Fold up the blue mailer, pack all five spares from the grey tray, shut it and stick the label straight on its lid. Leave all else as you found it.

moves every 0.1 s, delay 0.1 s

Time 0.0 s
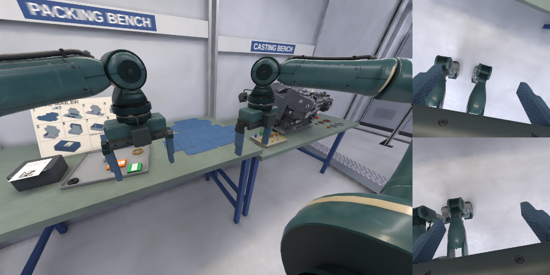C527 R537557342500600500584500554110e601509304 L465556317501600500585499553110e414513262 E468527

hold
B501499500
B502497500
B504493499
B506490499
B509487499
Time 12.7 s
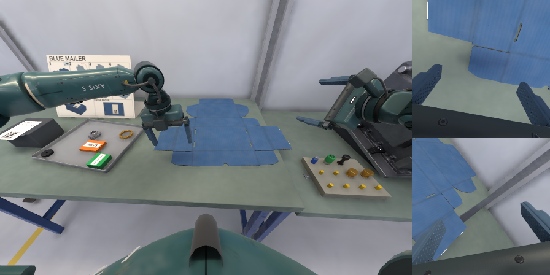C541 R581546350471531591538417540110e634525236 L472582336511599500599489500110e401527298 E500541

R478464504542477467500e503528507
R471471497542478466500e502527510
R466478491542479464500e500526513
R462488486543480463500e499522517 Le500499499
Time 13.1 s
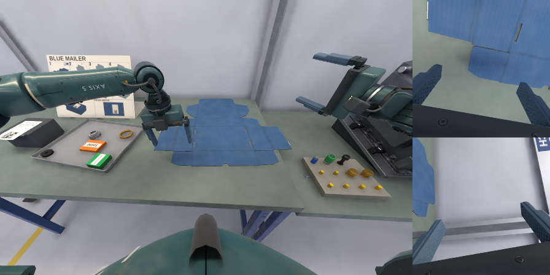C541 R570532351445495584483403483110e635537238 L472582336511599500599489500110e401527298 E500541

R459498482543479462500e498519520
R458506479543478462500e496516524
R459519477542478462500e495511525
R462527477542477463500e494508526
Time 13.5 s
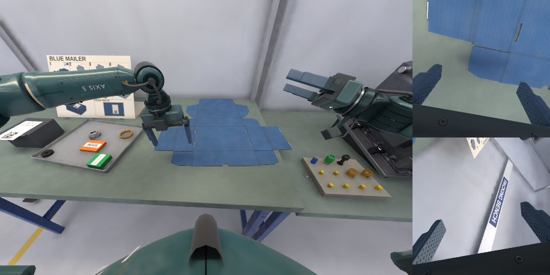C541 R552532343417489554455456422110e634546246 L472582336511599500599489500110e401527298 E500541

R466535477541475463500e493506527
R473542479538475464500e492501527
R482545482536474465500e493497524
R492546485533473466500e492494524
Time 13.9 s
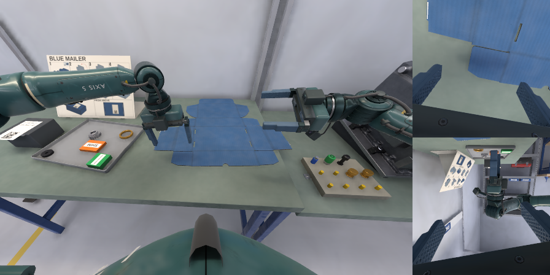C541 R538548333404519520486532406110e631548258 L472582336511599500599489500110e401527298 E500541

R500546490530472467500e492491523
R509543495527473468500e491491522
R516539498523474469500e491489520
R522534502520475470500e491486519
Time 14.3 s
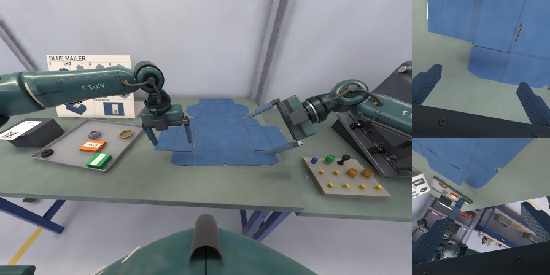C541 R539568329420560500546561436110e628545268 L472581336511599500599489500110e401527298 E500541

R526527506517477472500e491487517
R528521507514479474500e491487514
R529515508511481476500e492485512
R528510509508484478500e493486510
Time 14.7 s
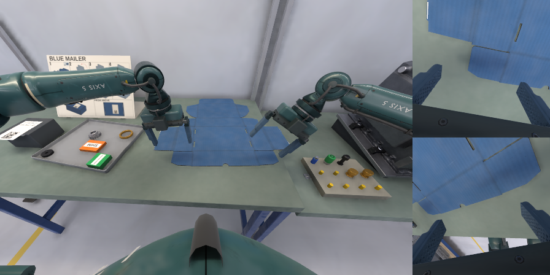C541 R550580332453588497585545473110e624539275 L472582336511599500599489500110e401527298 E500541

R527505509507486480500
R524502508505489483500 L500499500
R519500506503491486500
R515500505502493489500e497492503
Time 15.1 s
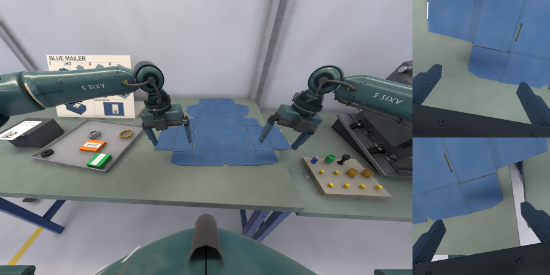C541 R562582336480598499598520494110e621534279 L472581336511599500599489500110e401527298 E500541

R510499504502496493500
R505499502501498496500
hold
hold
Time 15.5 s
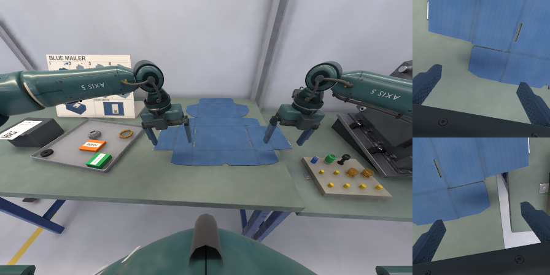C541 R565581337490599500599510501110e620532280 L472581336511599500599489500110e401526298 E500541

R500500500500500500493 L500500500500500500493
L500501500
R500501500500500500482 L500502500500500500479
R500502499 L500502500
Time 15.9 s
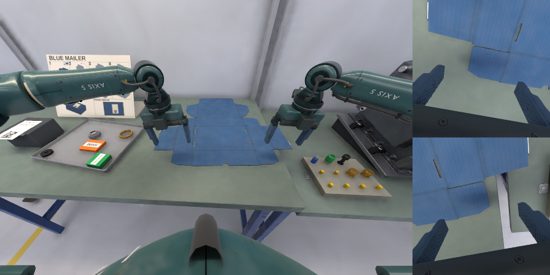C541 R565581337490599500599510501099e620532280 L472581336511599500599489500099e401526298 E500541

R500503499500500500480 L500502500500500500480
R500503500 L499503500
R500503500500500500478 L499504500500500500479
R500503500 L500504500
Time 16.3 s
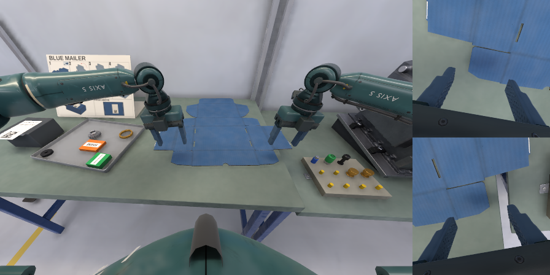C541 R565582337490599500599510501070e620532280 L472582336511599500599489501070e401527298 E500541

R500505500500500500484 L500505500500500501485
R499513500 L501513500
R498521500 L502521500500500500500
R498527500 L502527500
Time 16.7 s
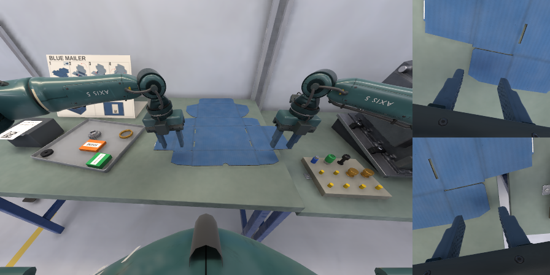C541 R565587337490599500599510501050e620533280 L472587336510600500600490501051e402528299 E500541

R498527500 L502527500
R498517500 L502517499
L500505499
hold
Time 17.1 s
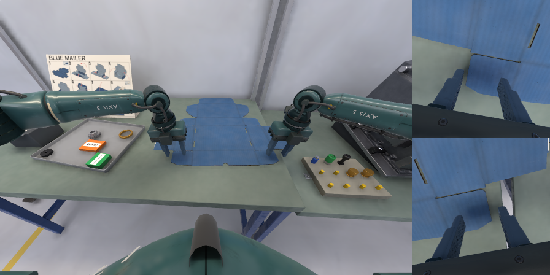C541 R564596337490599500599510501050e620537281 L473596336510599500599490500051e402533300 E500541

hold
R499507502 L500507501
R497513504 L500513502
R496514505 L499514502500499500500
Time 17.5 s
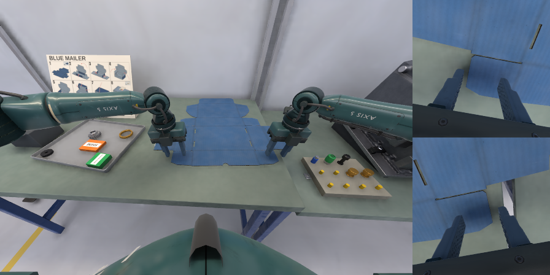C541 R564597337490599500599510501050e620537281 L473598336510599500599490501051e402534300 E500541

R496510504 L499510501
R497507502 L499507501
R498507502500499501500
hold
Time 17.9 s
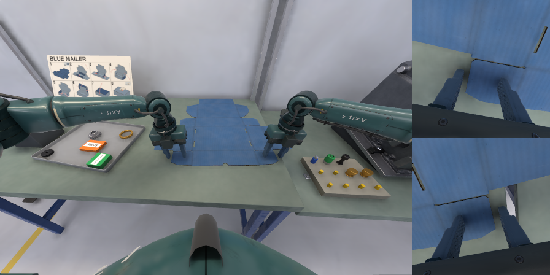C541 R563600339491600500600509500050e618539284 L473600337510600501600490501050e402536301 E500541

hold
R494503502 L504504501
R491501502 L507502501
R490500502 L509501500
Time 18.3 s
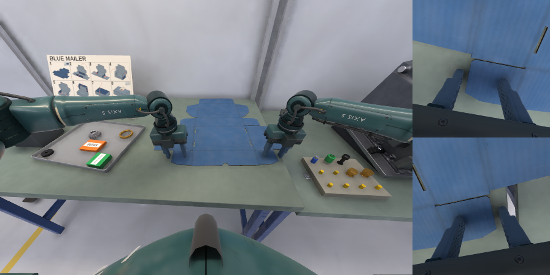C541 R562599339492600500600508500050e618538284 L473600337509600500600491502052e403535301 E500541

R492499500 L508500500
R493498496 L503499496
R491497492e501496499 L499498492
R487497486e501494498 L495498486
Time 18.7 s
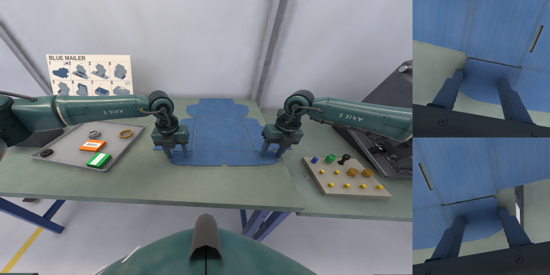C541 R560599337491600500600509501051e617538284 L474600336509600500600491502052e404535301 E500541

R483499480e502497497 L491499480e483498489
R479500475 L487499475e479496485
R478499472 L485499473
R477500470500500502500 L485500471499501498500
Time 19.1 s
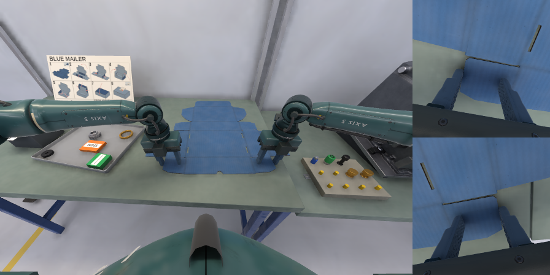C541 R554599329491600500600509501051e618537284 L468600327509600501600491502052e397534296 E500541

R477498472 L485498472
R479499474 L486499474
R481500477 L489500478
R485500483500500502500 L493500483
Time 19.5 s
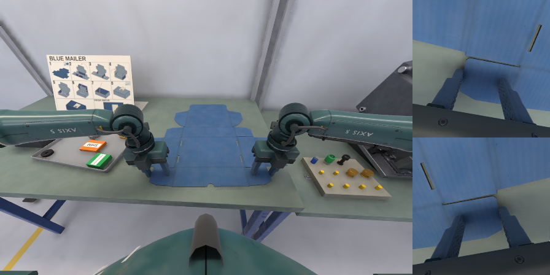C541 R546599317491600500600509501051e618538284 L460600316509600500600491501052e387535288 E500541

R488501489 L496501488
R492503494 L501503494
R493504497 L504504498
R494501499 L505502499
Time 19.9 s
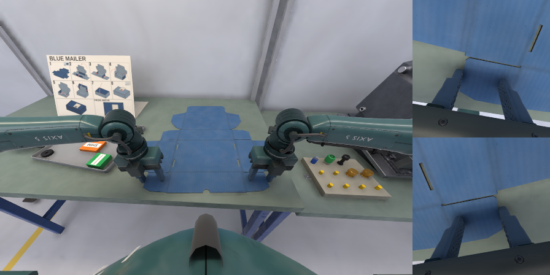C541 R543600313491600500600509500052e617538284 L457600312509600500600491501053e384535284 E500541

R494499499 L506500499
R493496499 L506497499
R493492499 L506493499
R493487499e498492501 L507487500
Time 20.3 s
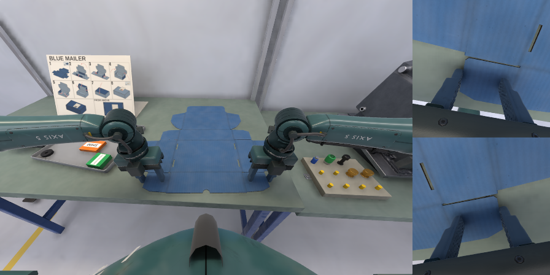C541 R543599313492600500600508500052e617538285 L457600312508600500600492501053e384535284 E500541

R492483500 L509483500
R489480500 L511480500
R486479500 L514479500
R482480500 L518480500
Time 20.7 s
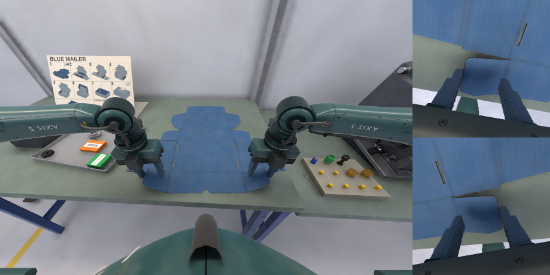C541 R541592313491600500600509500051e616535286 L459592312508600500600492501053e385532284 E500541

R479482500 L521482500
R477486500 L524486500500500497500e512490511
R476489500500500504497 L525489500500500496496e513492511
R475492500500500506500 L526493500500501494500e512497510
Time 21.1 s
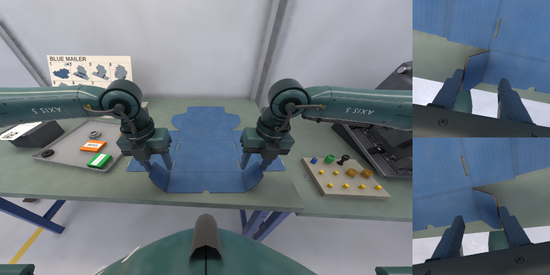C541 R533583313491600500600509500050e611530291 L467583312509600500600491501051e390527289 E500541

R474496500500500506494 L526496500500501493491e511499509
R474501500500499507500 L526501500500500493500
R476506500500499508493 L525506501500500492493
R479513501500500509500 L522513500500500491500
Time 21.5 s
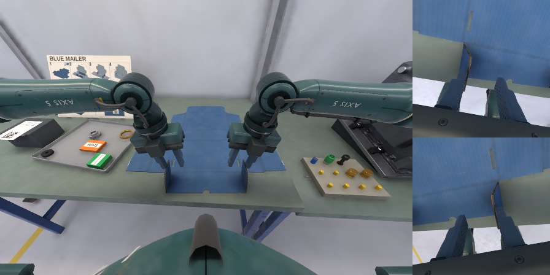C541 R522581313482598500598518501038e606529295 L478581312518598500598482501037e395526293 E500541

R482519501500500509500e500512502 L517519500500500491500
R488525500499500508500 L513525500500500492500
R490523499500500508500 L511523500500500492500
R494522500500500505500 L506521500500500494500
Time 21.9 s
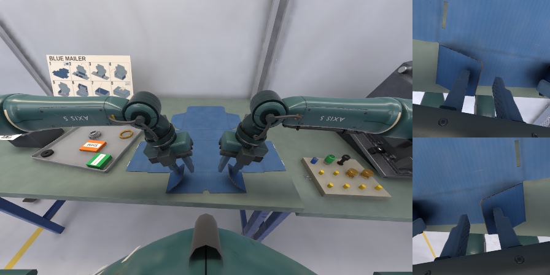C541 R515589312470595500595530501035e605534296 L485589312530595500595470501035e396532295 E500541

R497520500500500503500 L502520500
R499515500 L501516500500500499500
R500510500 L501511500
R500506500
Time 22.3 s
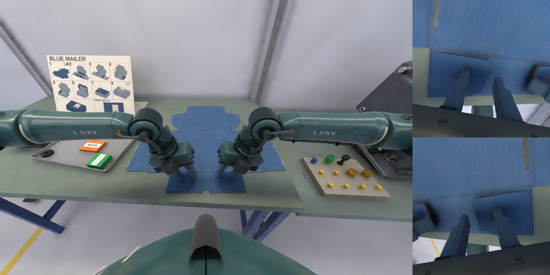C541 R514596313466594500594534501035e606540296 L487597312534594500594466501035e395537295 E500541

L499504500
hold
hold
R500491502500500499503 L499492503500500501503
R502479507500500497506 L498479507500500503507
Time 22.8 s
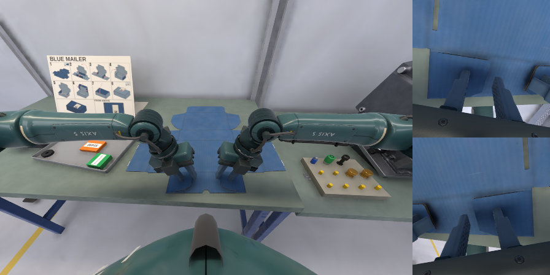C541 R514596313467594500594533501035e606541296 L487597312534594500594466501034e395538295 E500541

R507468517500500495500 L493468517500500505500e506477502
R514467527500500493503 L486467527500500507503e507478502
R523479539500500494500 L477478539500500507500e502489500
R530492547499500495503 L469492547500500506503e499497499
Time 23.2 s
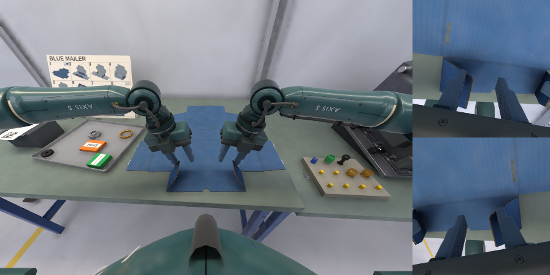C541 R520583325475597500597525501044e604533297 L480583324524597500597476501044e397529296 E500541

R534498551499500495500 L465499551500500505500e500500500
R535500551500500494500 L464500552500500505500e504501503
R534502551501500494500 L466502551500500506500e510500507
R532506551501500495503 L467507551501500506503
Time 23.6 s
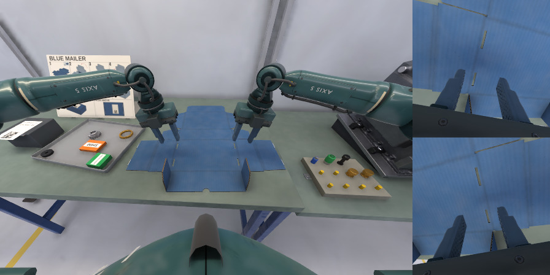C541 R533582344482598499598518501047e603533298 L467583343518598500598482501047e398529296 E500541

R526517548500500495500 L473516548501500505500
R519526543500500495500 L479526543501500504500
R512526533501500497500 L487527533501500503500
R508521523502500498500 L492521523501500502500
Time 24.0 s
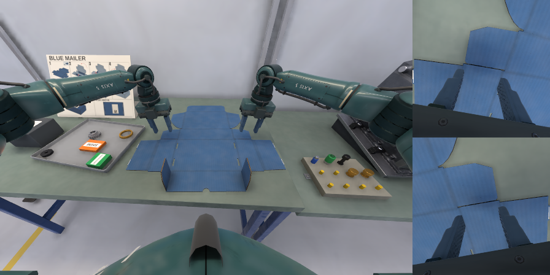C541 R544590364488599499599512501050e595535303 L456590363512599499599488501050e405532301 E500541

R504512512 L496511512
L499504504501500501500
hold
R500501500
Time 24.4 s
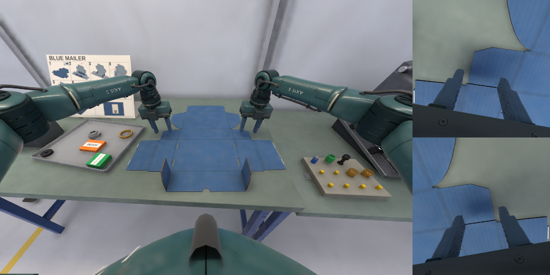C541 R545594369489599500599511501050e591538305 L455594368510599500599490501050e409535304 E500541

hold
hold
R499500500
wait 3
R499509502e496501503 L501509502
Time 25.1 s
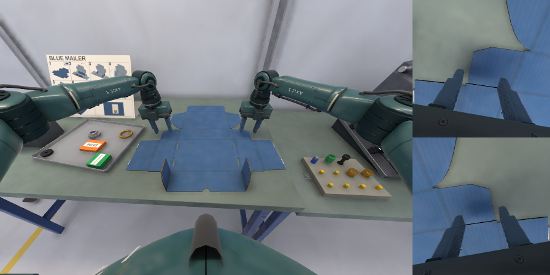C541 R545594369489599500599511501050e591538305 L455594368510599500599490501050e409535304 E500541

R498517503 L502516503
R498517503 L502517503
R498512503 L502513502
R494506502 L506506501
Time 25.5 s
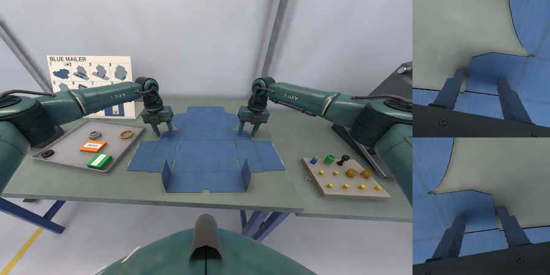C541 R544600370489599500599511501050e589541305 L455600368510599500599490501050e410538304 E500541

R489505501 L511505501
R488503501 L512503501
R491501500 L509501500
R493497500 L507497500
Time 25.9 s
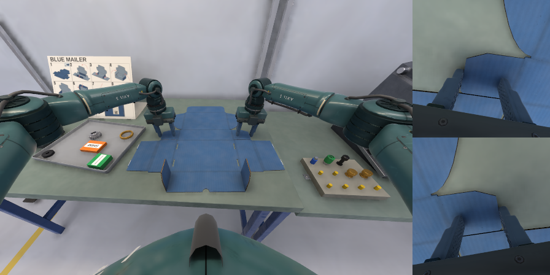C541 R543600370491600501600509500052e587541307 L457601369508600500600492501052e413539306 E500541

R493493500 L507493500
R492487500 L508487499
R491483500 L510482499
R488479500 L512479500
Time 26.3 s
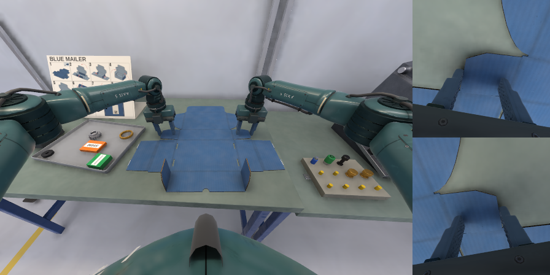C541 R542598370491600500600509500052e587539307 L457598369508600500600492501052e413537305 E500541

R485478499 L515479500
R481479499 L519480500
R478482500 L522482500
R476485500 L525485500500500497500
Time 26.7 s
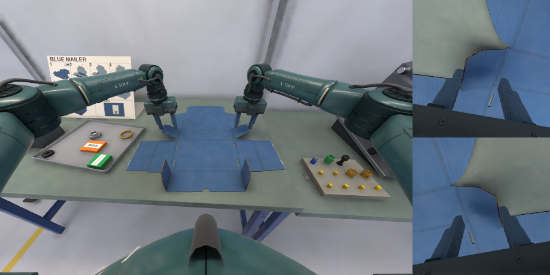C541 R539588370491600501600509500051e585535307 L461589369508600500600492501052e415533306 E500541

R474489500499500504497 L527489500499500496497
R474493500499499505500 L527493500499501495500
R474497500500499506493 L527497500500501494493
R474502500500500507500 L526502500500500493500
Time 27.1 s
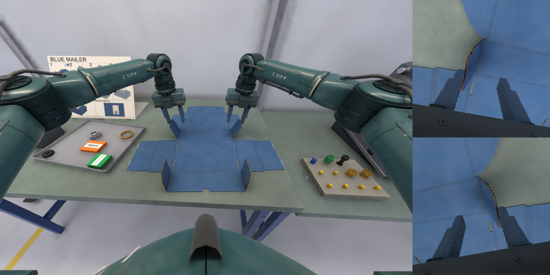C541 R527581370487599500599513501044e577533310 L472581369513599500599487501044e422531309 E500541

R475507500500500508493 L525507500500500492493
R478514500499500509500 L522514500500500491500
R482520500499500509500 L518520500500500491500
R488527500499500508500 L513526500499500492500
